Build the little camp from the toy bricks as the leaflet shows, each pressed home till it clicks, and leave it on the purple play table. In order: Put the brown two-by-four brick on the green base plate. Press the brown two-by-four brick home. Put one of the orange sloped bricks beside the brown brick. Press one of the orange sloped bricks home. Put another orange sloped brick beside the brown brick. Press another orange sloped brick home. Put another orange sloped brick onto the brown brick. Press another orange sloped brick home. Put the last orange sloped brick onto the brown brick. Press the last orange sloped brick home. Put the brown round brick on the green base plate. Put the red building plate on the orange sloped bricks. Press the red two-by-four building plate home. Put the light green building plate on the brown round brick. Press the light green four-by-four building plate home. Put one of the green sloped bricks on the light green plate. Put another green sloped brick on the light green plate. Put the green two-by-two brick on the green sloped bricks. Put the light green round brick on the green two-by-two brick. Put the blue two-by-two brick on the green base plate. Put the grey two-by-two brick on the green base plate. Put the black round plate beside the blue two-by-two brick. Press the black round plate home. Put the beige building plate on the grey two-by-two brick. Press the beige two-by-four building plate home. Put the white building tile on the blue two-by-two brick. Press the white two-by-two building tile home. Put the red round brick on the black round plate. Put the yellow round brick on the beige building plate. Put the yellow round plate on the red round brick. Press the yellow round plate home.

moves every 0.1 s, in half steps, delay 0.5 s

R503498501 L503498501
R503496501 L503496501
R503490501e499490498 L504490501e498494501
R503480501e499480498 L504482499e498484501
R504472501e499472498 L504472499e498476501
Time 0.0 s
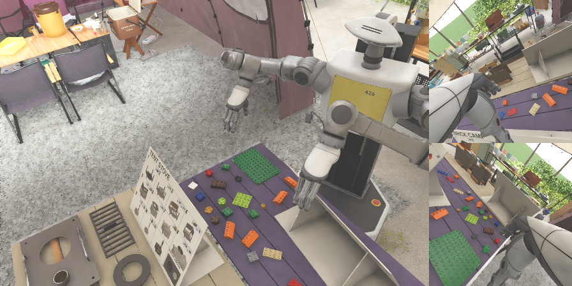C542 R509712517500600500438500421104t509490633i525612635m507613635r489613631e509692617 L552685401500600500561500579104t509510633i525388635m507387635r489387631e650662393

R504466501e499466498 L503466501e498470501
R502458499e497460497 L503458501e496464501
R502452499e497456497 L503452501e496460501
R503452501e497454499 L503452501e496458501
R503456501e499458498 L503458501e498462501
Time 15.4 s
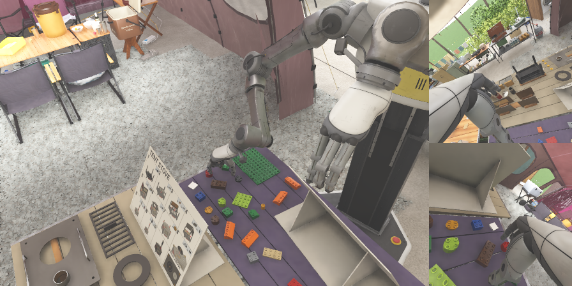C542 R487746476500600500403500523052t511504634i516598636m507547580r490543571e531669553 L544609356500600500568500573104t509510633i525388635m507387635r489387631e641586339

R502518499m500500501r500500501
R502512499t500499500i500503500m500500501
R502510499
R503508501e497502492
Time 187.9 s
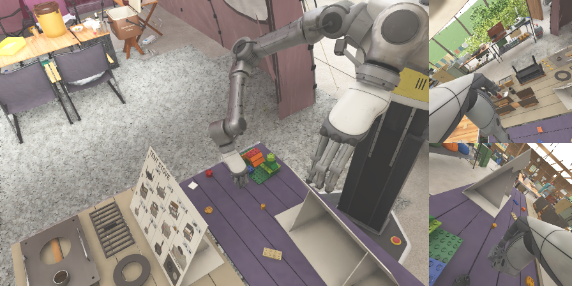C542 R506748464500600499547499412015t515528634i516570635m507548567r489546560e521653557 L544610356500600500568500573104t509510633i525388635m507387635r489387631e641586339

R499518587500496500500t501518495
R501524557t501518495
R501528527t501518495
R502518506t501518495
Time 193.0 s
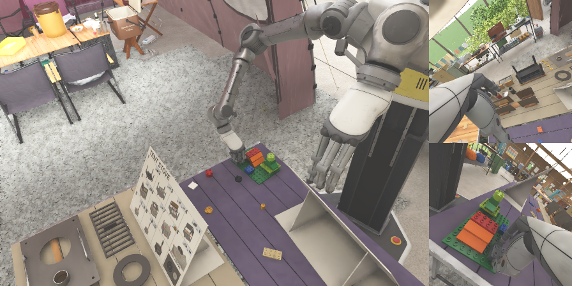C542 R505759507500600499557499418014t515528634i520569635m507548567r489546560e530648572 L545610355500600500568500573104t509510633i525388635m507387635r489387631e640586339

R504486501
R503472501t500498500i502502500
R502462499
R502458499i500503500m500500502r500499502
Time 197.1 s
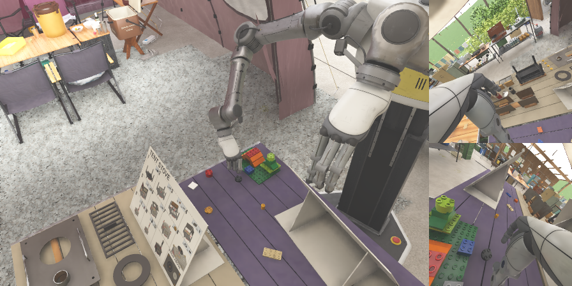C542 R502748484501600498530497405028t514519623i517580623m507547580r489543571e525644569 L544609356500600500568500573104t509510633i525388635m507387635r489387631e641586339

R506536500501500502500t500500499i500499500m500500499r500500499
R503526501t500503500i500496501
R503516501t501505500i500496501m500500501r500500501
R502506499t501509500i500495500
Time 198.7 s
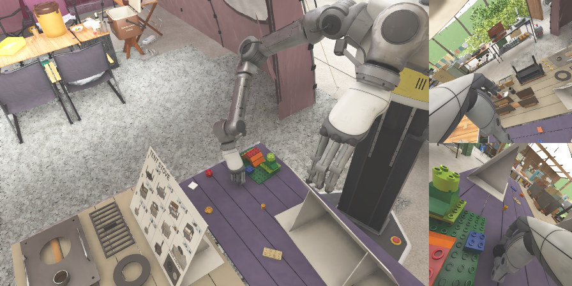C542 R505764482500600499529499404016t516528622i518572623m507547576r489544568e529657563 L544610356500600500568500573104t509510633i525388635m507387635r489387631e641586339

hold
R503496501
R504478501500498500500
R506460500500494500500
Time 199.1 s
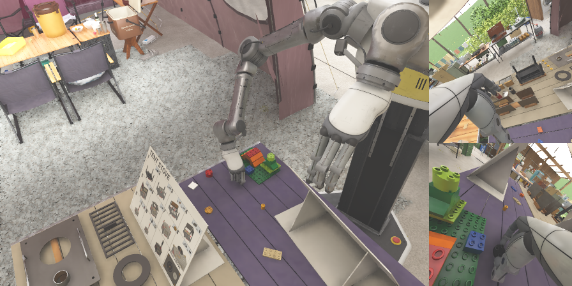C542 R505764482500600499529499404015t516528622i518572623m507547573r489544564e529657563 L545610356500600500568500573104t509510633i525388635m507387635r489387631e641586339

R515454499500482500500
R523462498500470500500
R528470495500464500500e478482486
R528476495500462500500
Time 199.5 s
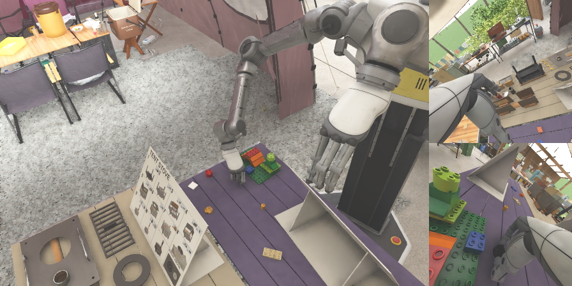C542 R505764482500600499530499404016t516528622i518572623m507548570r489545562e529657563 L544610356500600500568500573104t509510633i525388635m507387635r489387631e641586339

R528482495500462500500
R530484496502460499500
R530484496502460499500
R528486495500462500500
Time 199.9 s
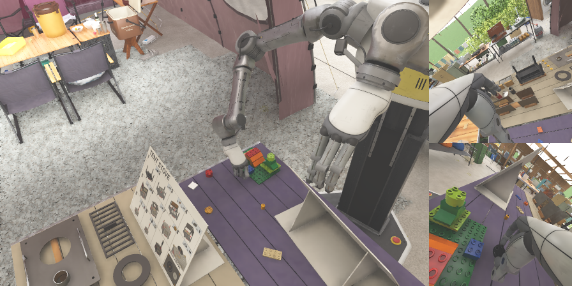C542 R507757482500600499541499409016t516528622i518572623m507548570r489545562e526652565 L545609356500600500568500573104t509510633i525388635m507387635r489387631e641586339

R528494495499462498500
R530500494499462498500
R530504494502462499500
R530504496502462499500
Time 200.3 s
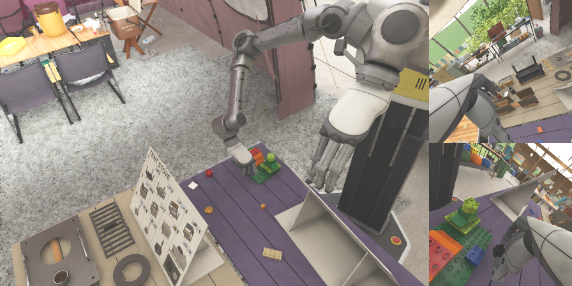C542 R514752481500600499568499426016t516528622i518572623m507548570r489545562e523650562 L544610356500600500568500573104t509510633i525388635m507387635r489387631e641586339

R528506495500462500500
R528508495500462500500
R528514495500466500500
R524522496500470500500
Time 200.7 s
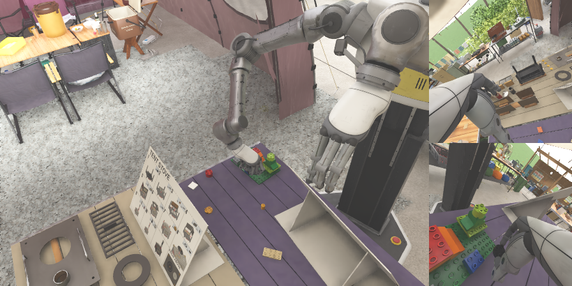C542 R519752480501600499583499445016t516528622i518572623m507548570r489545562e521651558 L544609356500600500568500573104t509510633i525388635m507387635r489387631e641586339

R516528499501480502500
R510528499501490502500
R506518500
hold
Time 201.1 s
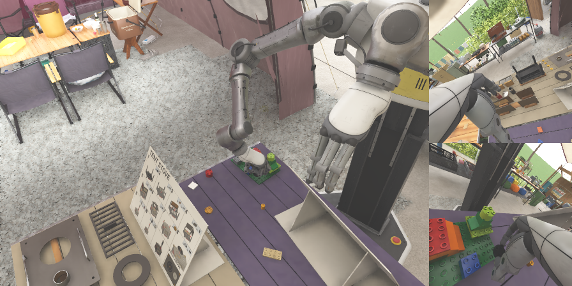C542 R525754479501600499596499474016t516528622i518572623m507548570r489545562e519654552 L544609356500600500568500573104t509510633i525388635m507387635r489387631e641586339

hold
hold
R499500503500500500500
R497504503497498499500
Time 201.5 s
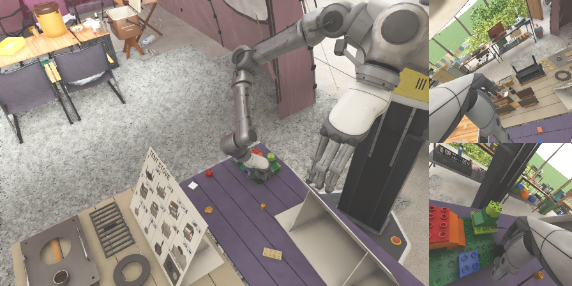C542 R528760478501600500599499486016t516528622i518572623m507548570r489545562e519659547 L544610356500600500568500573104t509510633i525388635m507387635r489387631e641586339

R496508501
R498508501500500500500
R504504499
R508500497
R507498502
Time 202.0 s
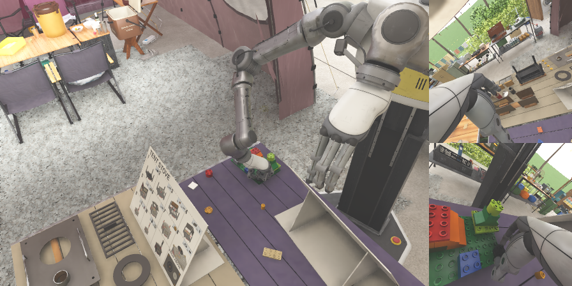C542 R527760478501600499599499486016t516528622i518572623m507548570r489545562e520659546 L544609356500600500568500573104t509510633i525388635m507387635r489387631e641586339

R506498506
R500498506
R495498504
R494498500
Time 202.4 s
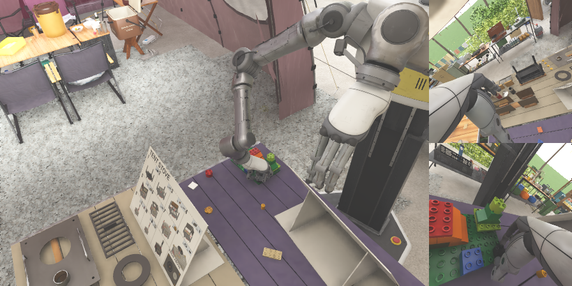C542 R527762478501600499599498487016t516528622i518572623m507548570r489545562e520660546 L544610356500600500568500573104t509510633i525388635m507387635r489387631e641586339

R498498494
R502498495
R506500500
hold
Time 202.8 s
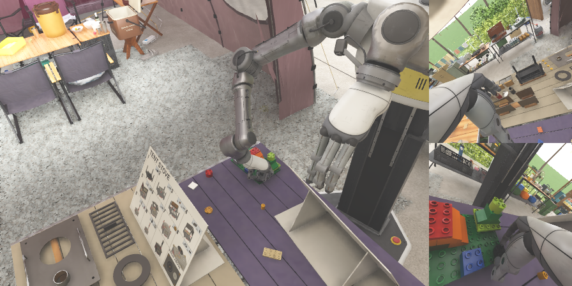C542 R527762479501600499599499487016t516528622i518572623m507548570r489545562e520660546 L545610356500600500568500573104t509510633i525388635m507387635r489387631e641586339

hold
hold
Rt500502500i500498499
Rt500499500i500499500
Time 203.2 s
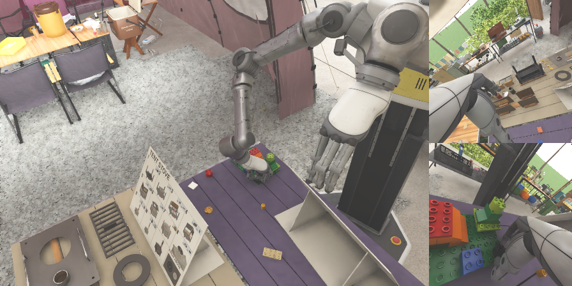C542 R526762478501600499599499486016t516528622i518572623m507548570r489545562e520660546 L544610356500600500568500573104t509510633i525388635m507387635r489387631e641586339

Ri500501500
R503496501
R503482501
R506470500t500499500i500501500
R519472500500498500500t499496500i499504500
R536484500501498497500t499492501i499509500m500499504r500499504
R545492501501500497500t498490504i499511503m500500506r500499506
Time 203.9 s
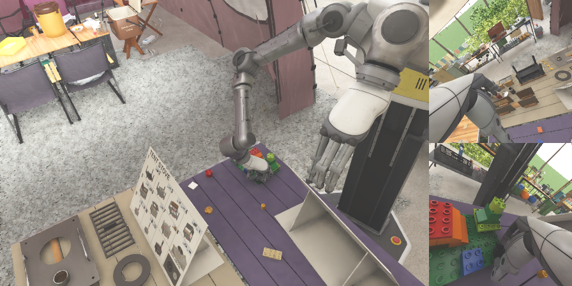C542 R527762479501600499599499487018t516527622i518573623m507548570r489545562e520660546 L544610356500600500568500573104t509510633i525388635m507387635r489387631e641586339

R542496500t497489507i499511506m500499508r500499506
R527502499r500500504
R513510500t499495503m500500504r500500503
R503514501
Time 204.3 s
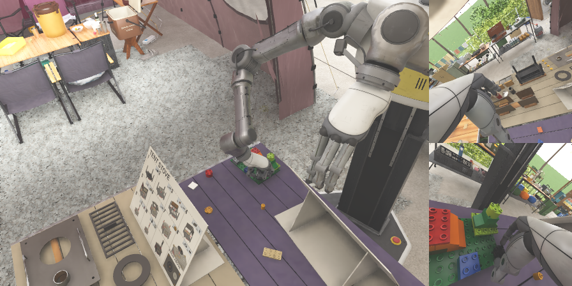C542 R528758479501600499599499487020t516525622i517575624m507548570r489545562e519658548 L544610356500600500568500573104t509510633i525388635m507387635r489387631e641586339

R503516501t500499500
R503520501501500497500t500501500
R503524501
R503528501t500500501
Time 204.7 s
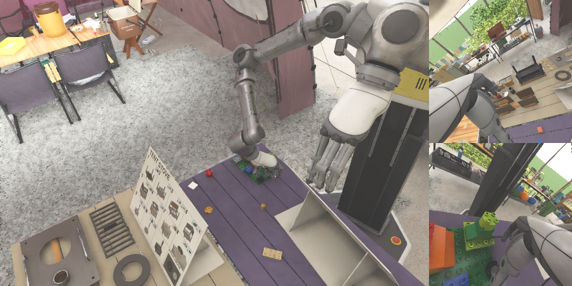C542 R536757479502600499599498487039t513512628i516589629m507547578r489544569e521659549 L545609356500600500568500573104t509510633i525388635m507387635r489387631e641586339

R505532502
Rt499495503
R504528505t499494504
Rt498492504
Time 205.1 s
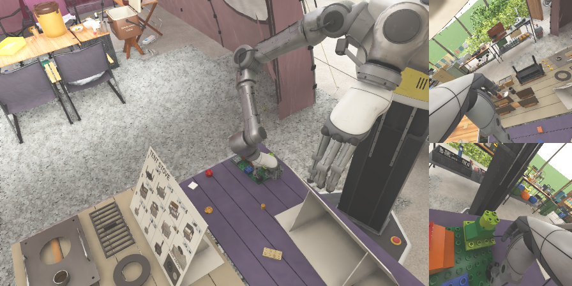C542 R536758479501600499599499487040t513512627i516589630m507547580r489544571e521660549 L545609356500600500568500573104t509510633i525388635m507387635r489387631e641586339

Rt498491503
Rt498490503
R500530506t498490502
R498534505
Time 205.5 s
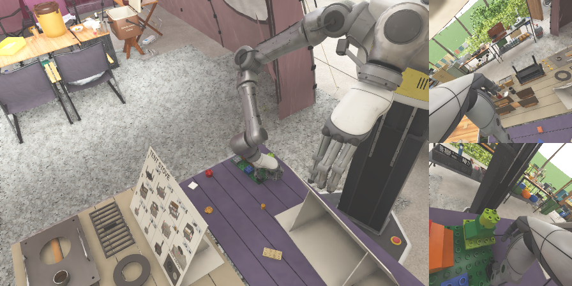C542 R536760478499600500599501487033t514519625i516589630m507547580r489544571e522661548 L545609356500600500568500573104t509510633i525388635m507387635r489387631e640586339

Rt498489502
Rt498488502
Rt498487502
hold
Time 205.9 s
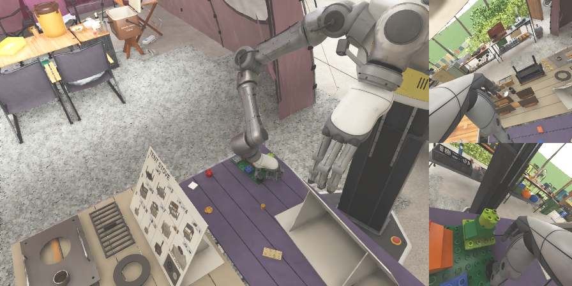C542 R536760478499600500599501487033t514519625i516589630m507547580r489544571e522661548 L545609355500600500568500573104t509510633i525388635m507387635r489387631e640586339

Rt497486503
hold
R496520506t497486504
R494500506
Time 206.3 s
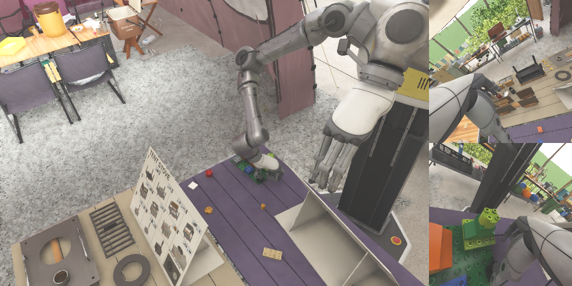C542 R537760478498600500599502487034t514518623i516589630m507547580r489544571e522661548 L546609355500600500568500573104t509510633i525388635m507387635r489387631e640586339

R492484507
R497478503e489484498
R503478501t500500501
R504486501t501506502
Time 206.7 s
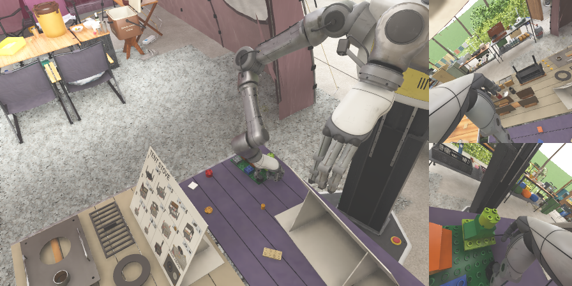C542 R537761478498600500599502486035t514516622i516589630m507547580r489544571e522661548 L545609355500600500568500573104t509510633i525388635m507387635r489387631e640586339

Rt501508502
R503500501
R500506500
R502512499t500501500
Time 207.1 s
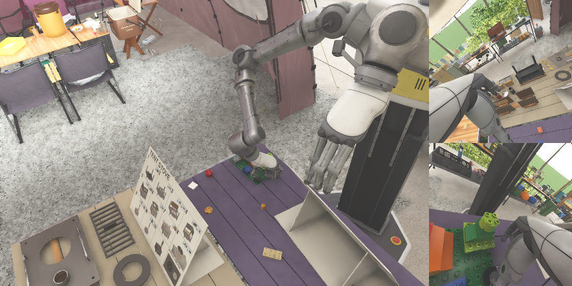C542 R536758479502600500599498487048t512504626i516589630m507547580r489544571e521659549 L544610356501600500568500573104t509510633i525388635m507387635r489387631e640586339

R503514501
R504516501
R504518501
R505522502
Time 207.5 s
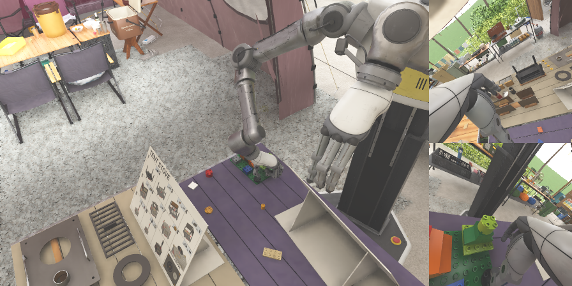C542 R536757479503600500599497487040t513511628i516589630m507547580r489544571e520658549 L545609356500600500568500573104t509510633i525388635m507387635r489387631e641586339

R505528502
R507534502
R510536503t499497503
Rt499496504
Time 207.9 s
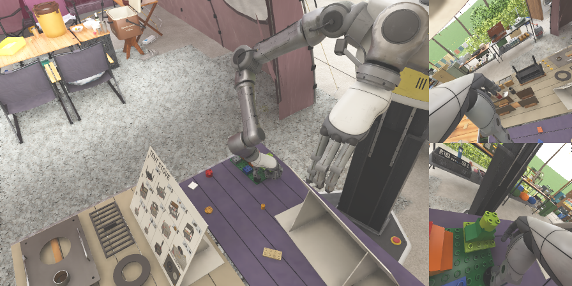C542 R536759478502600500599498487039t513513628i516589630m507547580r489544571e521659548 L545609356500600500568500573104t509510633i525388635m507387635r489387631e641586339

Rt499496504
hold
hold
R505510502t499500504
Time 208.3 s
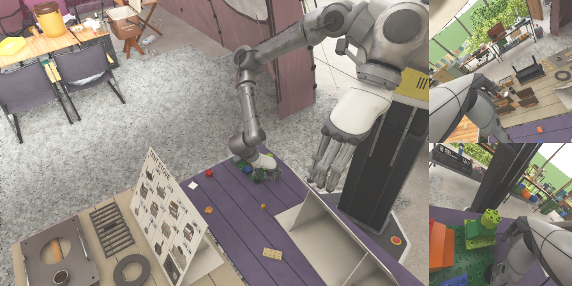C542 R535760478499600500599501486036t514515626i516589630m507547580r489544571e521660548 L545609356500600500568500573104t509510633i525388635m507387635r489387631e640586339

R505490502t500501504
R504472499t500501503
R502458489t500502502
R499454456499502496500t500501500
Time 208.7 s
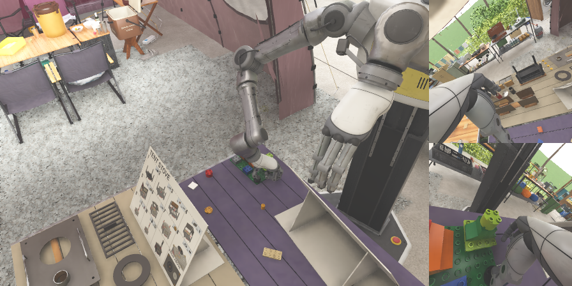C542 R536760478498600500599502486040t513512626i516589630m507547580r489544571e521660548 L545609356500600500568500573104t509510633i525388635m507387635r489387631e640586339

R496460421499504498500t500502497i500498498
R492472399499506498500t500502499i501497500
R490482391502508499500t500507499i501492499m500500498r500500498
R489490389500508500500t500500499i500499500m500500501r500500501
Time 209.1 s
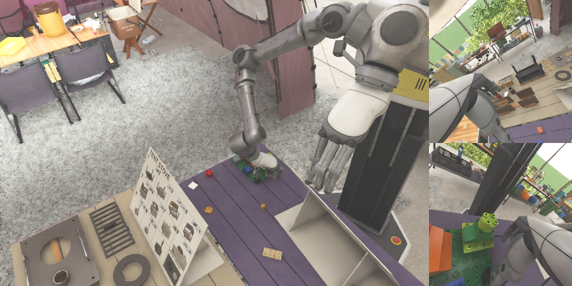C542 R536758478501600500599499487039t513512629i516589630m507547580r489544571e520659549 L544610355500600500568500573104t509510633i525388635m507387635r489387631e641586339

R490492391500506500500t500503499i500496499m500500499r500500499
R492492391498506501500t500507498i501493498m500500497r500500497
R492492391499508503500t500498499i500503499m500500501r500500501
R493494390499508503500m500500502
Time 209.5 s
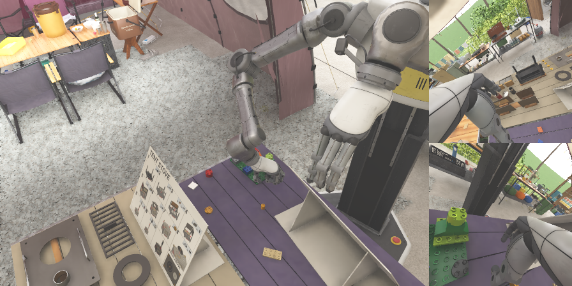C542 R534749461503600499599497483036t513515628i516586629m507547580r489544571e517660541 L545609356500600500568500573104t509510633i525388635m507387635r489387631e641586339

R493496390498506501500
R492498391498506501500
R490498391501506502500
R490498393499506503500
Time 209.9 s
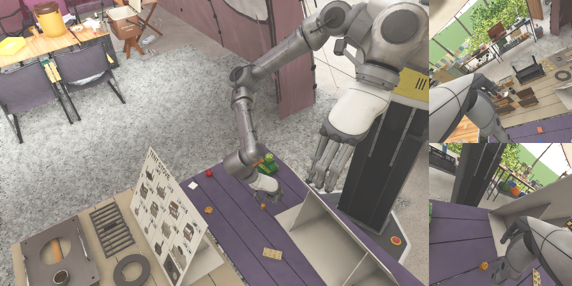C542 R531748438503600500598497478026t514521627i517579627m507547578r489544569e516665522 L544609356500600500568500573104t509510633i525388635m507387635r489387631e641586339

R492498399499506503500
R494498417499506503500
R496498440
R498498471
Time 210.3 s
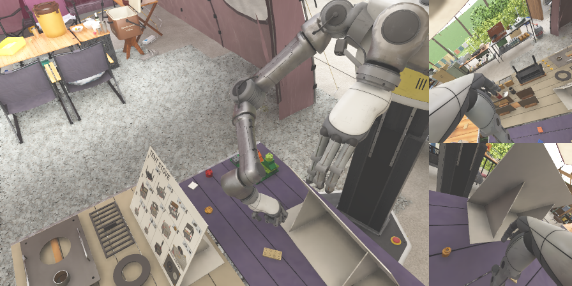C542 R529748418504600500597496474036t513515626i516586627m507547580r489544572e517668501 L544609355500600500568500573104t509510633i525388635m507387635r489387631e641586339

hold
hold
hold
hold
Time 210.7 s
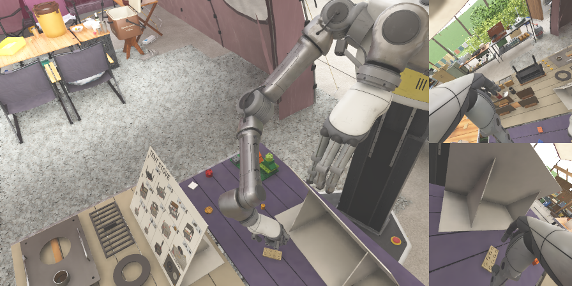C542 R527748396503600500595497470036t513515626i516587627m507547580r489544572e522666478 L545610355500600500568500573104t509510633i525388635m507387635r489387631e641586339

hold
R508516506t500502499i500498500
R516534509501502502500t500505499i500495500m500500498r500500497e514510491
R518546511t501502497i500498497m500499500r500500499e519512489
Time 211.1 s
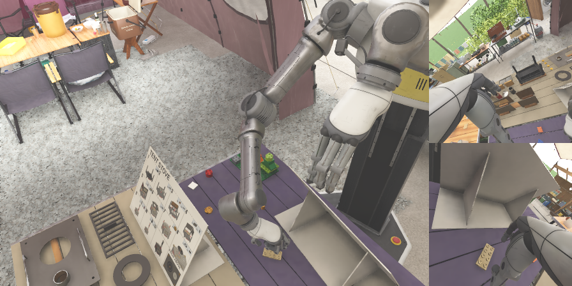C542 R526748392503600500595497470036t513515626i516587627m507547580r489544572e524666474 L545609355500600500568500573104t509510633i525388635m507387635r489387631e641586339

R512544509499500504500t500501500i500499500m500500499
R508538506t500503500i501497500m500500497r500500498
R505530502t500498500i500500499m500500501r500500501
R503524503t500499500i500501499m500500502
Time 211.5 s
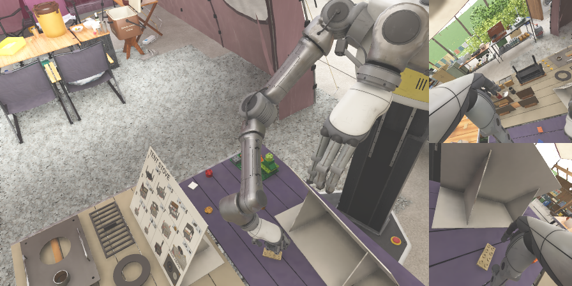C542 R527750393503600500595497470034t514516626i516585627m507547580r489544572e524666474 L545610355500600500568500573104t509510633i525388635m507387635r489387631e641586339

R503518503t500502500i500498499m500500499r500500499
R501508502t500500498i499501499m500500501r500500501
Rm500500501
Rt500499499
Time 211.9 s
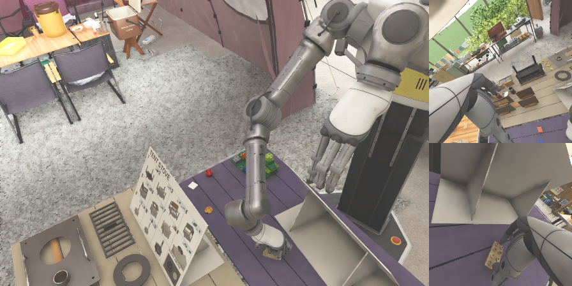C542 R529759394501600500595499469029t514519625i517582627m507547578r489544569e528669472 L545609355500600500568500573104t509510633i525388635m507387635r489387631e641586339

Ri500502500
Ri500503501
hold
Rt500502500i500499500
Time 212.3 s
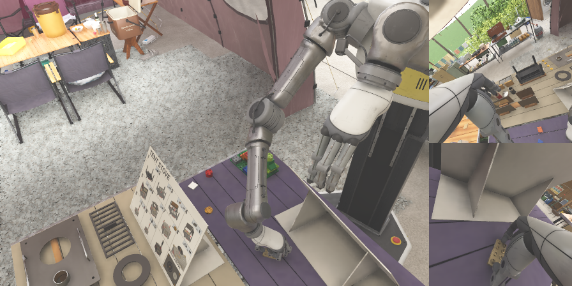C542 R529762394500600500595500469030t514518623i516582624m507547579r489543571e530670470 L545609356500600500568500573104t509510633i525388635m507387635r489387631e641586339

Rt501505500i500496500
hold
Rt500499500i500498500
R503498503t500503500i500497499m500500499r500500499
Rt500505499i501495498m500500496r500500497
hold
Ri501495499m500500497r500500497
R501498502m500500497r500500497
Rm500500497r500500497
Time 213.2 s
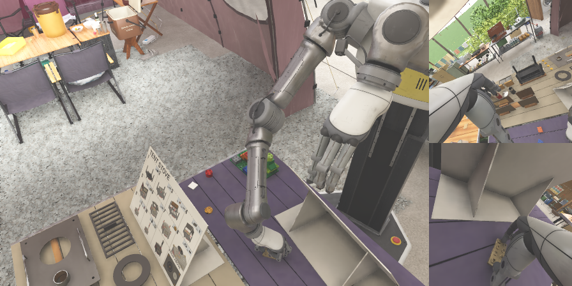C542 R529763394501600500595499469029t514519623i516581624m507547580r489544572e530670470 L545609355500600500568500573104t509510633i525388635m507387635r489387631e641586339

Rt500505499m500500497r500500497
Rt500505499m500500497r500501497
hold
Rt500505499m500501498r500501498
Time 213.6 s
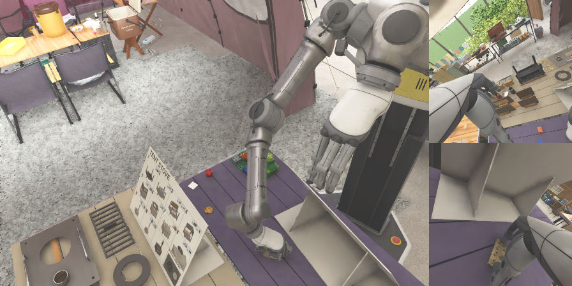C542 R529763394501600500595499469029t514519622i517581623m507547576r489544569e530670470 L545610355500600500568500573104t509510633i525388635m507387635r489387631e641586339

hold
hold
R499478509
R496458520500502500500
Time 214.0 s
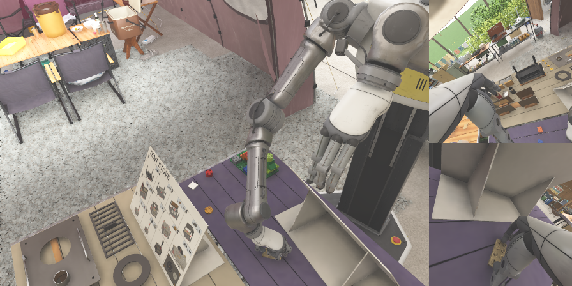C542 R529763394501600500595499469028t515519622i517580623m507547572r489544564e530670470 L545609355500600500568500573104t509510633i525388635m507387635r489387631e641586339

R484456552500506500500
R476464584500510500500
R469474604499512498500
R469482610499514498500e465490614
R467488611501514497500
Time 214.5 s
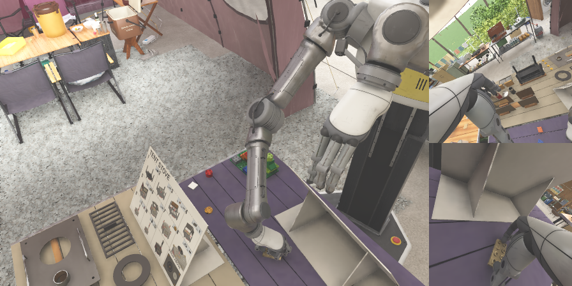C542 R529761394501600500595499469029t515519622i517580623m507548570r489545562e529670471 L545610355500600500568500573104t509510633i525388635m507387635r489387631e641586339

R469490610502514499500
R468490609500516500500
R471490610500518500500
R473492611501518497500
